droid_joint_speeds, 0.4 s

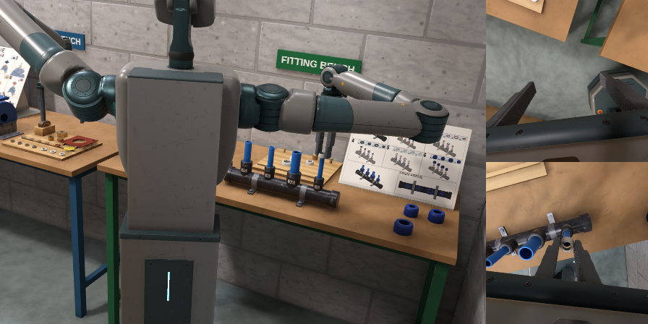R joints 102 98 -89 139 -81 99 -87, 313 -469 189, 0 0 -100, -78 -63 0, 28. L joints -41 132 21 101 118 -60 26, 569 447 179, 0 0 -100, 0 -100 0, 128. Torso joints 678. Base. Camera -1213 -61 717, 93 -9 -35, -6 -99 8

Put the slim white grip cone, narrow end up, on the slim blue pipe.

[-0.05, 0.03, -0.19, 0.02, -0.18, -0.16, -0.02, 1.00, 0.00, 0.00, 0.00, 0.00, 0.00, 0.00, 0.00, 0.00, 0.000, 0.000, 0.000, 0.000]
